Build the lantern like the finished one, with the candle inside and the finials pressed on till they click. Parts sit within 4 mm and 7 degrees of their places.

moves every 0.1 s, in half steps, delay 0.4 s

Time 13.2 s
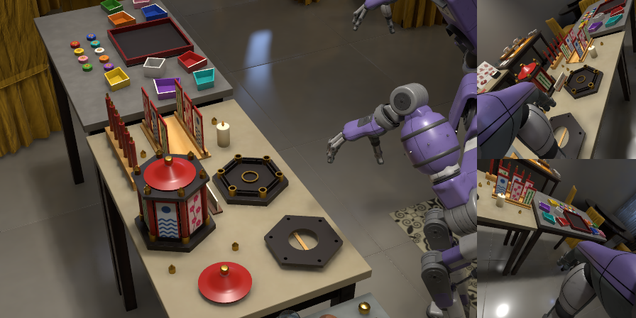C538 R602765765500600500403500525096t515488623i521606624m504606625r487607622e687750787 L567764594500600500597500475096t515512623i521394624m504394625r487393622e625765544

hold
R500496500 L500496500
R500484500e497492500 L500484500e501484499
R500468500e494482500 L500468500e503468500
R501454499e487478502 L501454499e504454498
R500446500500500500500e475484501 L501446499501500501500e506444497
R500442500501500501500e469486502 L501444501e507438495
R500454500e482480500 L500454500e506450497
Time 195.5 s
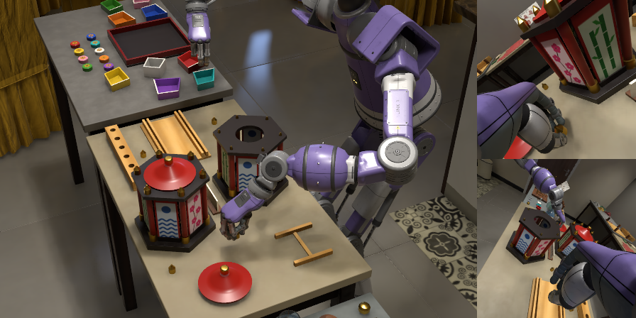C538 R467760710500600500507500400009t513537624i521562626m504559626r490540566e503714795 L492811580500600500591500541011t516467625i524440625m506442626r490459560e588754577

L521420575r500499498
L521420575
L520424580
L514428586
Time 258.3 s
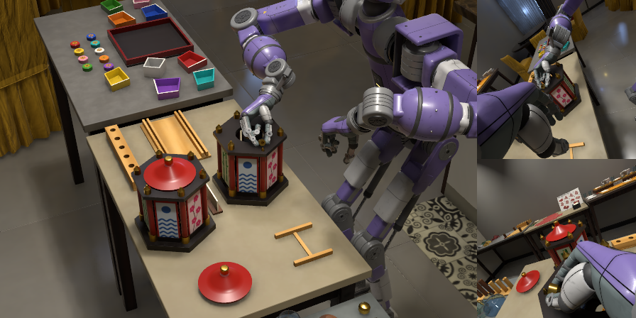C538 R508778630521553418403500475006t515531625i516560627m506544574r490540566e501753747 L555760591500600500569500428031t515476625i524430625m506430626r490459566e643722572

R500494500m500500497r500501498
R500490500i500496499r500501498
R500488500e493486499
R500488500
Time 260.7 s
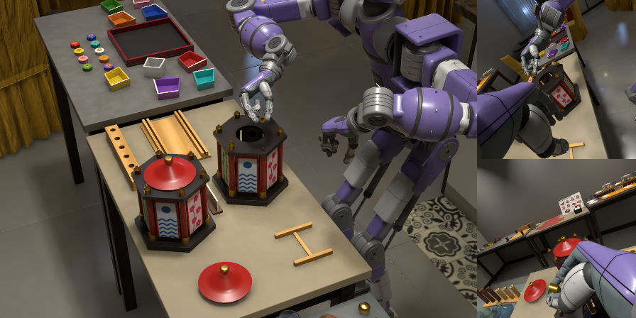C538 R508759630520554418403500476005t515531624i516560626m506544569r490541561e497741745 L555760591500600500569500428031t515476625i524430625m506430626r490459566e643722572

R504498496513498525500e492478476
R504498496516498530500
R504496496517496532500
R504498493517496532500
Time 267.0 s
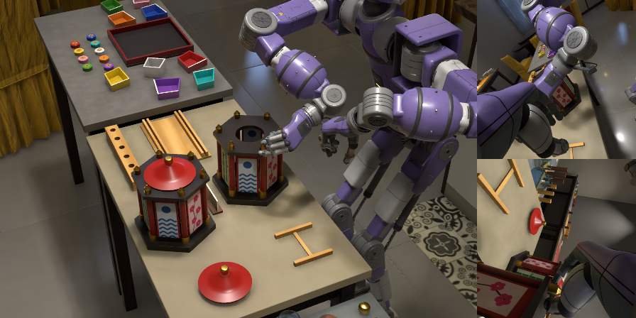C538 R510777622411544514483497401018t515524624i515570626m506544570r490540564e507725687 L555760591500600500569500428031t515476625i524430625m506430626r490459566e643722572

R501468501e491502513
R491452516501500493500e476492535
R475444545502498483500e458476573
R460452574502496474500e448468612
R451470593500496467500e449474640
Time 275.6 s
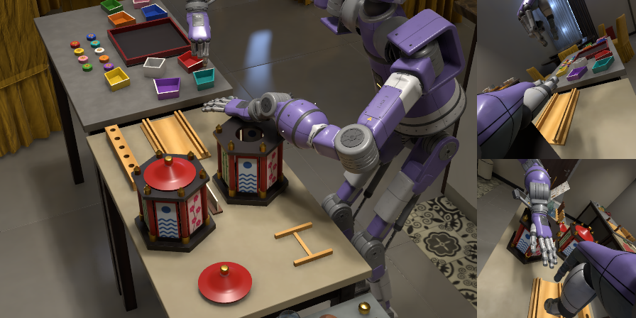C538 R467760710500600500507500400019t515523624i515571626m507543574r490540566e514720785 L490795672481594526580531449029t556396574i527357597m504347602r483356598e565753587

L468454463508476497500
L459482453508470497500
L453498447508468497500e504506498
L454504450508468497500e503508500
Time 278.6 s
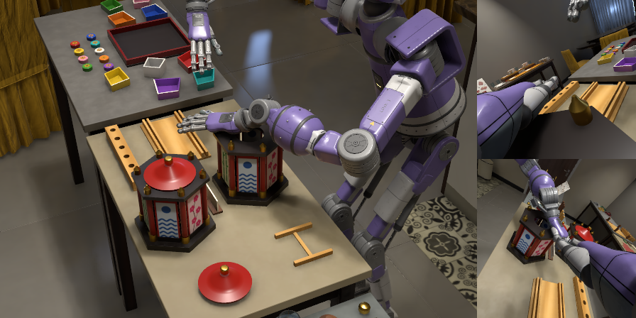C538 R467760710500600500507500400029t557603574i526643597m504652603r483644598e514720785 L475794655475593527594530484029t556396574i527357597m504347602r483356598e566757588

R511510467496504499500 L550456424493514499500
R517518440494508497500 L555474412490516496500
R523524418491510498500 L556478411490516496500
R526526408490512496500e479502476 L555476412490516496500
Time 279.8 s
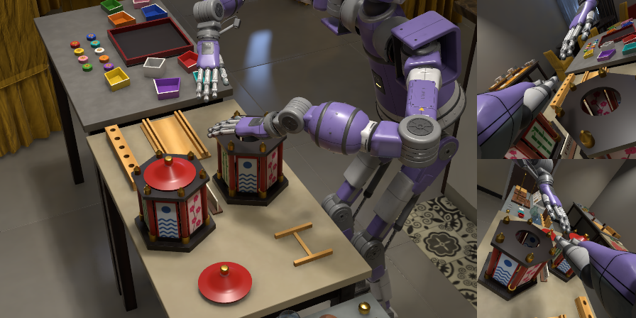C538 R477768678504599488492488401029t555604575i526643597m504653602r483644598e506722774 L501774616484597517589521459029t556396574i527357597m504347602r483356598e597732567

R528528404487512494500e475514429 L555478412490518493500
R528528401488512492500 L556476411490518493500
R528530401490512493500 L556478411490516493500
R528528404490512493500 L554478411491516492500
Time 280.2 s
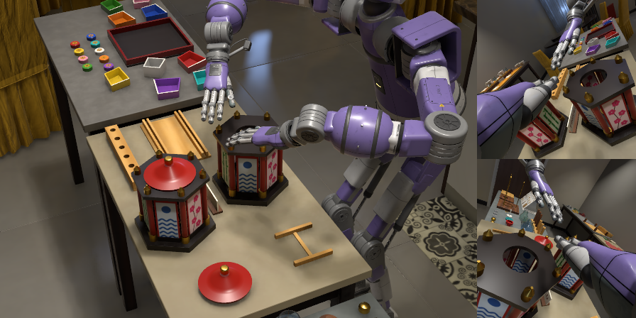C538 R484775654507597479481480404029t555604575i526643597m504653602r483644598e498724758 L514769594490599511583514446029t556396574i527357597m504347602r483356598e612728565

R526528405490514493500 L552478412491516492500
R520538418491512495500 L544482427493514493500
R515552438493508496500 L533486446494510495500
R507554466496506499500 L520494469
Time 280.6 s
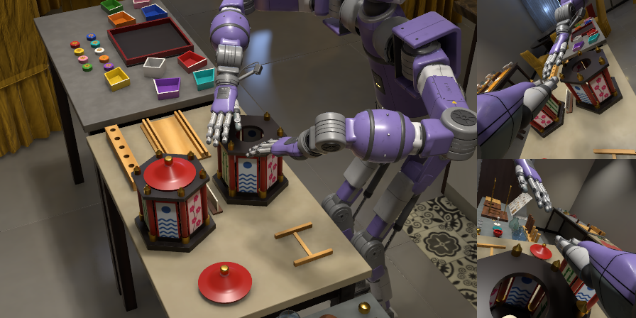C538 R490781633510595470472474408029t555604575i526643597m504653602r483644598e494730741 L527764575495600505576507435029t556396574i527357597m505347602r483356598e617726565

R501546487 L507498490
R499538499e505520494 L501500499499500499500
R499534501
R499536504501500499500
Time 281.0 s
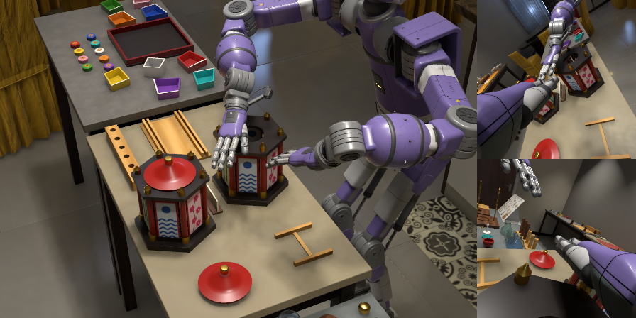C538 R495788618512593465465471411029t555604575i526643597m504653602r483644598e495740731 L535760561499600501570502429029t556396574i527357597m505347602r483356598e617725565

hold
L496502499
hold
hold
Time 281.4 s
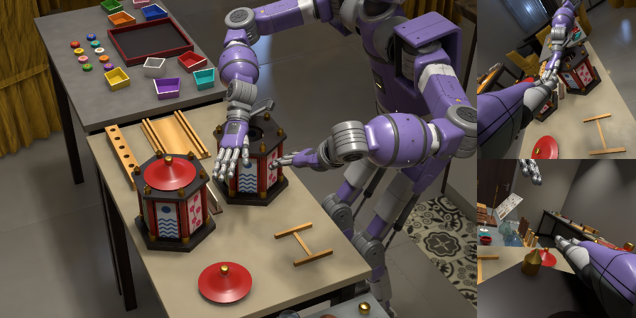C538 R495794616511592463464469412029t555604575i526643597m504653602r483644598e496744728 L536760560500600500570500428029t556396574i527357597m504347602r483356598e617725565

hold
hold
L493500496
hold
hold
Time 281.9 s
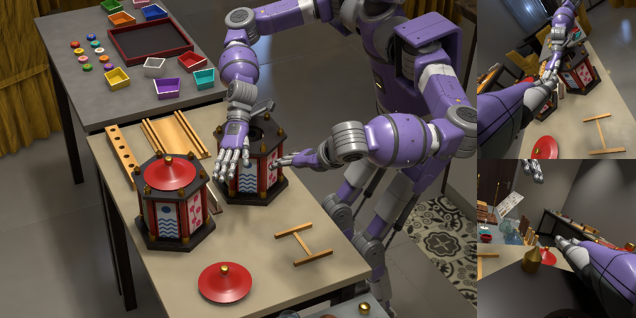C538 R495794616510593465464470411029t555604575i526643597m504653602r483644598e496744728 L536760560500600500570500428029t556396574i527357597m504347602r483356598e617725565

hold
R499512504
R502490504
R518464500497496497500
R541444499497490503500
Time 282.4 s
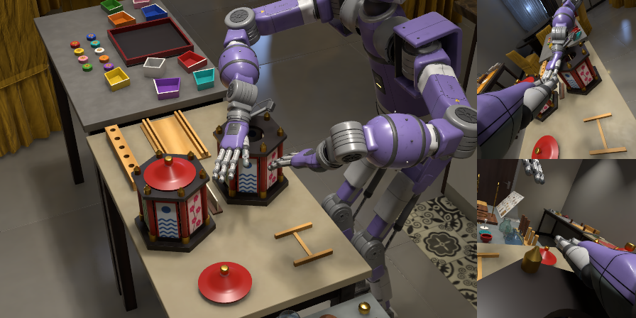C538 R495794616510593465464470411029t555604575i526643597m504653602r483644598e496744728 L536760560500600500570500428029t556396574i527357597m504347602r483356598e617725565

R571458499500482508500
R591490498501476511500
R578526497502478510500e504514487
R555546499502484507500e506524487
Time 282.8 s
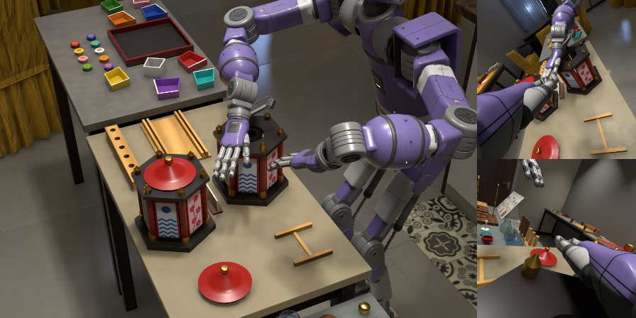C538 R496791616511593465465471411029t555604575i526643597m504653602r483644598e495742729 L535760560500600500570500428029t556396574i527357597m504347602r483356598e617725565

R527546500e507528493
R510540501
R500534500500500500500
R499536501
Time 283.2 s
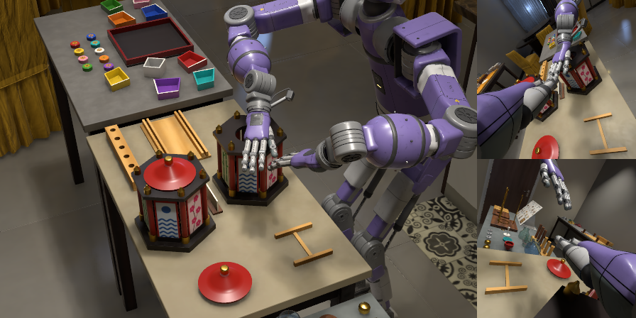C538 R513789616509594467481469407029t555604575i526643597m504653602r483644598e496743727 L535760560500600500570500428029t556396574i527357597m504347602r483356598e617725565

R499534501
hold
hold
hold
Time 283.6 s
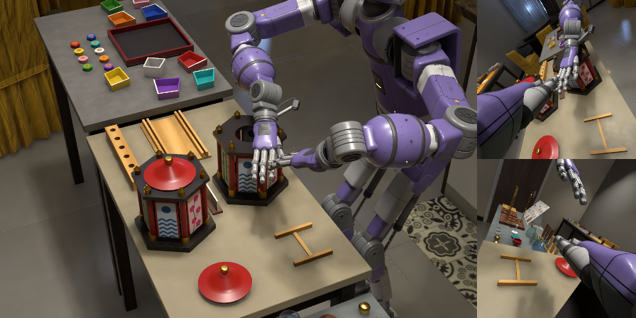C538 R516794615508594467484469406029t555604575i526643597m504653602r483644598e497746726 L535759560500600500570500428029t556396574i527357597m504347602r483356598e617725565

R499512504
R500492506
R509464514496500496500
R521440530491500498500
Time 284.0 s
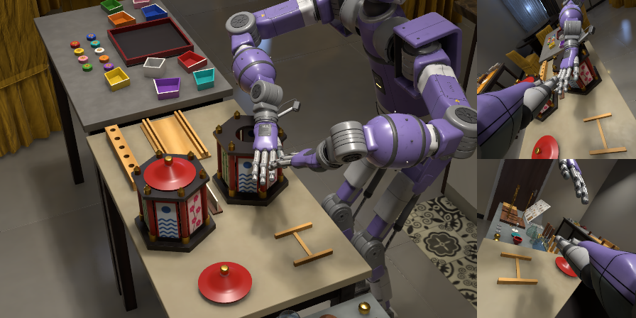C538 R516795615507595468485469406029t555604575i526643597m504653602r483644598e497746725 L536760560500600500570500428029t556396574i527357597m504347602r483356598e617725565

R541452553489500498500
R553486570487500499500e512530573
R547522561490500499500
R532542542494500500500
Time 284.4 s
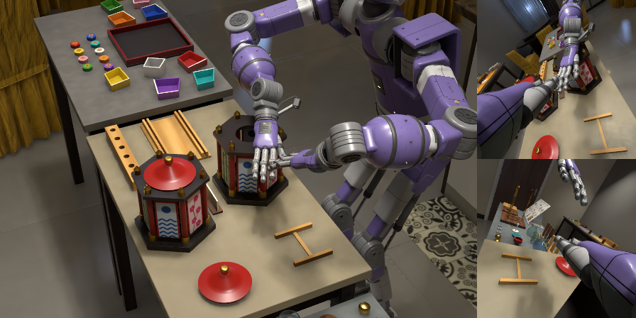C538 R517790617508594467484469406029t555604575i526643597m504653602r483644598e496744729 L535760560500600500570500428029t556396574i527357597m504347602r483356598e617725565

R515546519
R506540505
R500532500
R500534500
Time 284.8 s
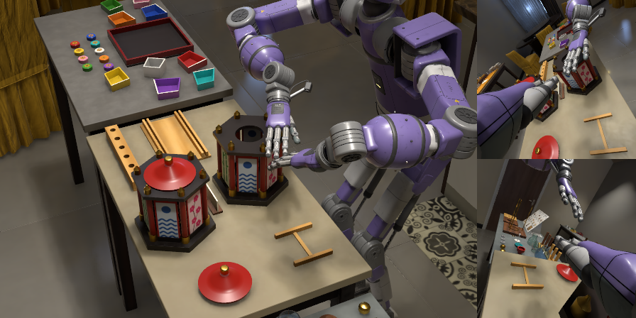C538 R526788630508591460484462409029t555604575i526643597m504653602r483644598e499752742 L535760560500600500570500428029t556396574i527357597m504347602r483356598e617725565

R499534501
R499532501
hold
hold
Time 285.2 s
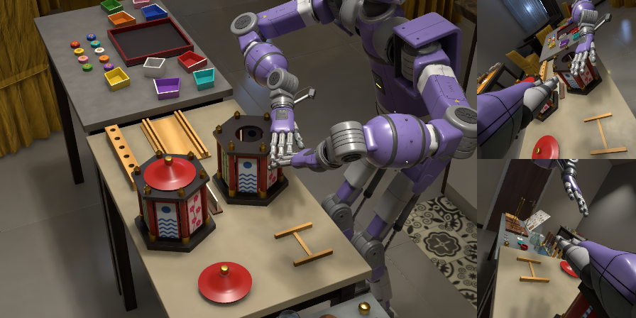C538 R528794631507591459485461409029t555604575i526643597m504653602r483644598e501755743 L535760560500600500570500428029t556396574i527357597m504347602r483356598e617725565

hold
Lt510508504i500504505m500502502r500501501
Lt522532520i499514514m501513511r500520515
Lt514562538i498524520m501529519r504572519
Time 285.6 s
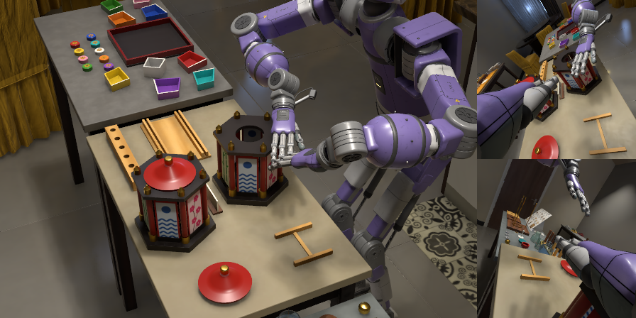C538 R528794631506592461486462409029t555604575i526643597m504653602r483644598e501755742 L536760560500600500570500428029t556396574i527357597m504347602r483356598e617725565

Lt480584545i498531521m502535519r507598485
Lt441586530i498522513m501532511r506575455
Lt446553513i499514507r504531451
Lt467529498
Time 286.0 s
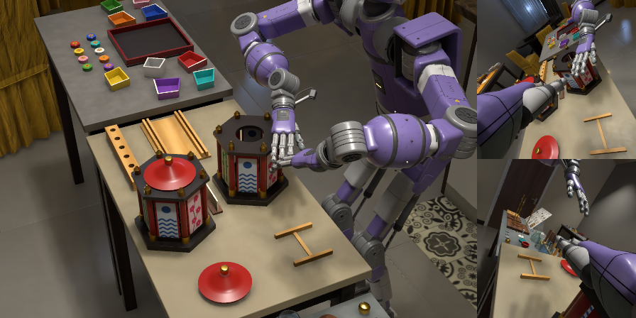C538 R528794631506592461486462408029t555604575i526643597m504653602r483644598e501755742 L536760560500600500570500428039t573415586i526366607m505356610r483369609e617725565

Lt488510497i500502501
R497526500 L497502497500498500500t495499500i500503501m500503500
R497508500 L488508495500492500500t498490501i500508501m500509500
R494486503 L477518493500484500500t499486501i500512501m500513500
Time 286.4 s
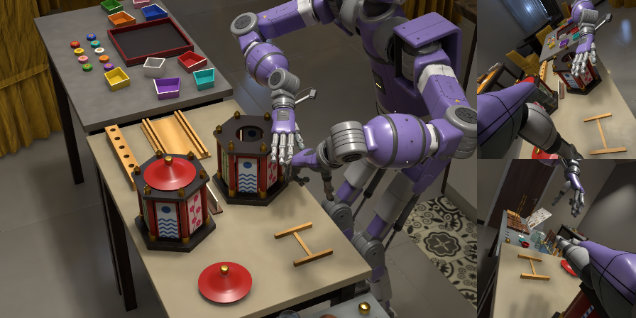C538 R528794631506592461486462408029t555604575i526643597m504653602r483644598e501755742 L536760560500600500570500428096t520507625i524394624m506393625r490460568e617725565

R485456516e491466527 L464528489500474500500t500490500i500509499m500513500
R471432535e488438549 L457534488500466500500i500505498m500512500
R455440562e497428575 L454538488500464500500i500506499m500512500
R445464579e511432596 L453542487500462500500t500498498i500511500m500512500
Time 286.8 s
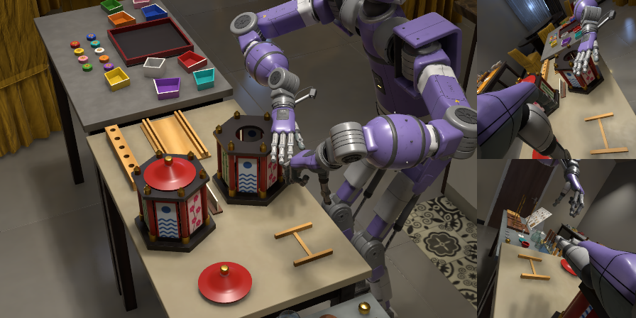C538 R528794632506592462485463408029t555604575i526643597m504653602r483644598e500755742 L534761559500600500572500431089t515505624i523402627m506399625r490460566e617725565

R437476588e522430601 L451542485500462500500t500492499i500513500m500512500
R438478587e529424593 L451538485499462501500t500489500i500512500m500505500
R439478585 L451538485499462501500t500488500i500505500m500505500
R442480582 L455538487499464501500t500490500i500505500m500503500
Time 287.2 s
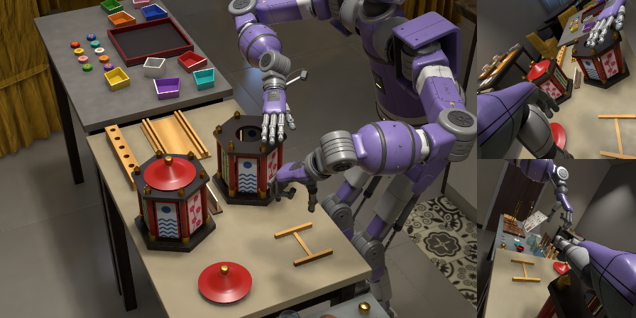C538 R521782641508591460484462409029t555604575i526643597m504653602r483644598e499744752 L525768557500600501587500450068t515496625i523411625m506416625r490460566e614727565

R446482572 L461536489500468500500t500498500i500502500e477502501
R449482562503500500500e533466544 L464530489500472500500i500501500
R452482559504498501500 L464528489497472500500t500501500
R451484569509494502500 L461532489497470500500t500495500i500502500m500502500r500500499
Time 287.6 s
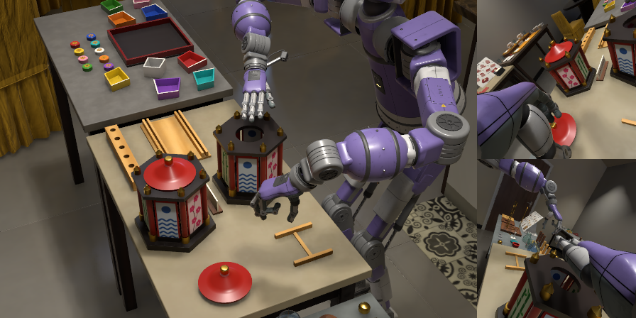C538 R508778659508591459484461409029t555604575i526643597m504653602r483644598e505729772 L515776554500600501597500476044t515484624i523424625m506425625r490460566e609729565

R445480579510494504500 L457536488499466501500t500498500i500501500m500501500r499500500
R439476585514492505500 L451540485500462500500t500497500i500501500m500501500r499500500
R438476584517490505500 L451540485500462500500t500499500m500499500r500500501
R439476582519490506500 L451540485499462501500
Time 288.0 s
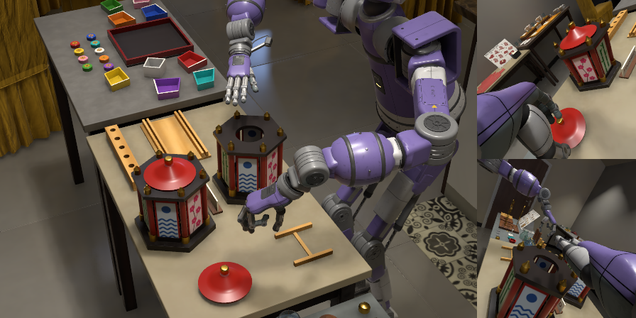C538 R495773675507592462485463408029t555604575i526643597m504653602r483644598e514722785 L506783551500600500600500500040t515482624i523426625m506427625r490460566e602730566

R439476582520490507500 L454540485499462501500
R438476584523488507500 L451540485500462500500
R436478583524488506500e490480493 L454538485499462499500
R436478583524490506500 L461532489499468499500
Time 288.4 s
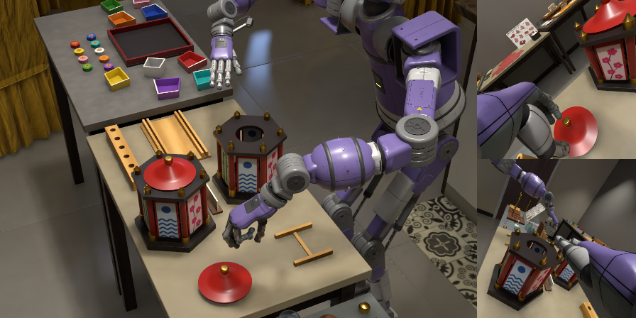C538 R484769692506596471492472404029t555604575i526643597m504653602r483644598e519722790 L497791548500600501597500524037t515479624i523427625m506427625r490460566e594733567

R439476580524490506500 L473522491499478501500
R450480568520490505500 L484512494499488501500
R463488547516492503500
R480496525
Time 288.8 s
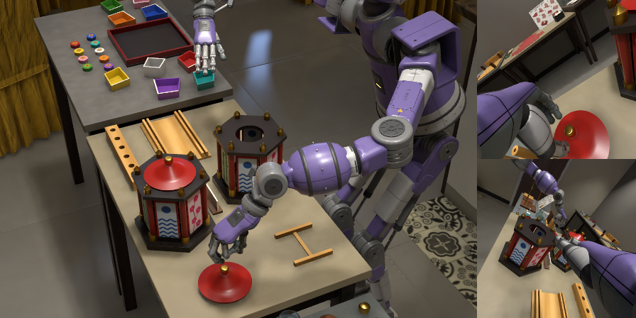C538 R469763712503599488502488401029t555604575i526643597m504653602r483644598e519719790 L486800545500600501586499552037t515479624i523427625m506427625r490460567e579737573

R493498507
hold
hold
L500500500
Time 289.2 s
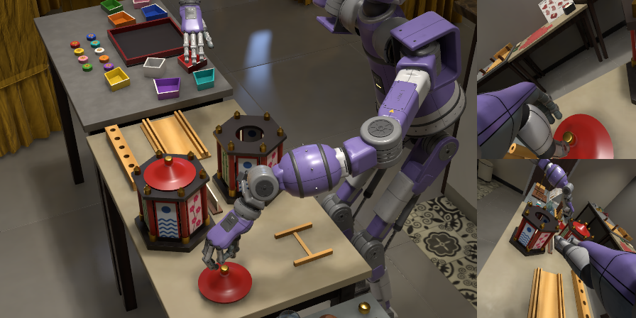C538 R461760723501600499508499400029t555604575i526643597m504653602r483644598e517718787 L484801544500600500583500556037t515479624i523427625m506427625r490460567e577738574

hold
R499502499 L501500501
hold
L501500501
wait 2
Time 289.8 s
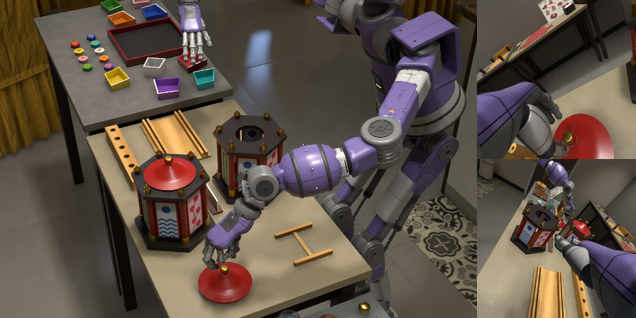C538 R461760723500600500507500400029t555604575i526643597m504653602r483644598e516717787 L484801544500600500583500556037t515479624i523427625m506427625r490460567e577738574

L501520501
L503540503e495510506
L503550503
L500544500
L500530500
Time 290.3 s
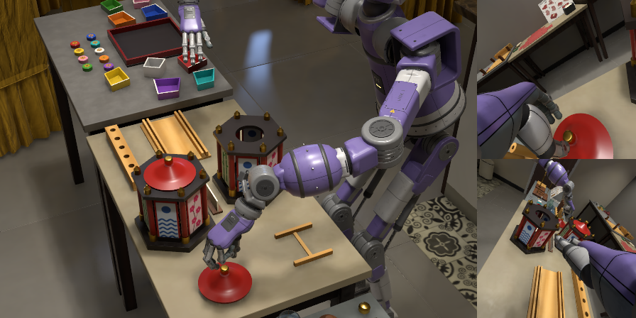C538 R460760723500600500507500400029t555604575i526643597m504653602r483644598e516717787 L485801545500600500583500556037t515479624i523427625m506427625r490460567e577738574

L500510500
hold
hold
R512506484499502501500
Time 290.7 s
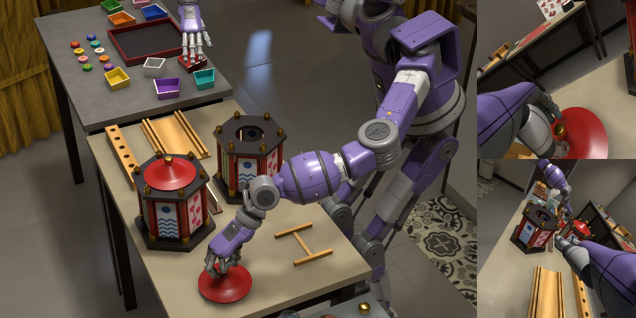C538 R460760723501600500507500400029t555604575i526643597m504653602r483644598e516717787 L485810545500600500583500556037t515479624i523427625m506427625r490460567e576742576

R527510465496502499500
R544516440491504498500
R556520424489506498500
R562524416489506498500
